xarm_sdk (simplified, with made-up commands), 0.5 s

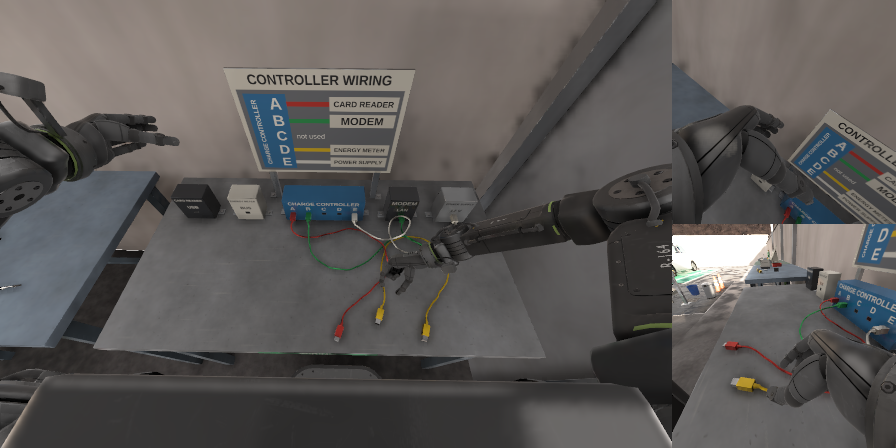R 352 -138 56, -58 31 -75, 47 88 0, 18, tips 12 18 105, 13 61 106, 5 36 62, -8 34 55, -18 33 50. L 468 294 431, 62 -64 -45, -67 -73 11, 81, tips 13 10 103, 18 -89 104, 3 -89 105, -11 -90 102, -24 -88 86. Base. Camera 125 2 666, 57 1 -82, 2 -100 0
right.set_servo_cartesian([351.9, -137.7, 56.5, 179.9, -41.2, 151.9])
right.set_gripper_position(191)
right.move_thumb(12.3, 17.7, 104.5)
right.move_index(12.8, 60.6, 105.7)
right.move_middle(5.4, 36.2, 62.2)
right.move_ring(-8.4, 34.3, 55.0)
right.move_little(-17.6, 32.9, 49.8)
left.set_servo_cartesian([468.0, 293.5, 431.4, 166.0, -62.6, -30.1])
left.set_gripper_position(850)
left.move_thumb(12.7, 10.3, 103.3)
left.move_index(17.8, -89.0, 104.3)
left.move_middle(3.3, -89.5, 105.3)
left.move_ring(-10.6, -90.1, 102.1)
left.move_little(-23.6, -87.9, 85.7)
base.move(0.0, 0.0, 0.0)

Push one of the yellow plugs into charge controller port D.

right.set_servo_cartesian([338.5, -131.9, 43.0, 180.0, -41.3, 158.8])
right.set_gripper_position(198)
right.move_thumb(12.4, 17.5, 105.0)
right.move_index(12.8, 60.4, 105.7)
right.move_middle(5.3, 36.3, 62.7)
right.move_ring(-8.5, 34.4, 54.5)
right.move_little(-17.3, 32.9, 49.8)
left.set_servo_cartesian([468.0, 293.7, 431.4, 166.1, -62.6, -30.2])
